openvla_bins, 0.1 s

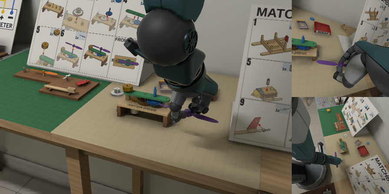R 81 43 563, -15 77 62, 83 -24 51, 0, tips 17 35 105, 18 56 108, 6 45 63. Base. Camera 364, 2 -89 -46

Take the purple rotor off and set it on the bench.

129 141 132 128 129 129 2 128 128 128 128 128 128 128 128 128 128 128 128
